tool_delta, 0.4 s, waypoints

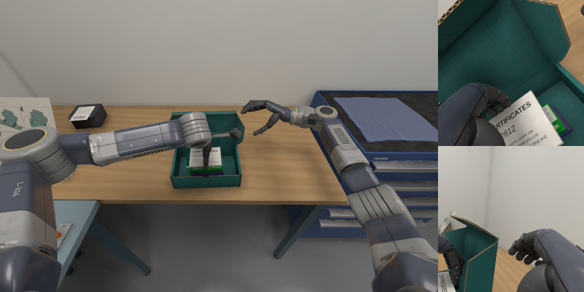R 115 400 528, -81 58 -8, -50 -62 60, 73, tips 15 3 125, 21 91 125, 4 91 126, -12 91 122, -27 89 109. L -46 475 435, 0 100 -1, 4 -1 -100, 80, tips 15 1 125, 21 -95 126, 4 -95 125, -12 -96 122, -27 -91 108. Base. Camera 580, 0 70 71, 100 0 0

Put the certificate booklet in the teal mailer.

R501499499500500500501t501499500i500501500m500500500r500500500l499504498 L507494499501500500485t500483501i500509501m500507500r500500500l500500500 B500500500
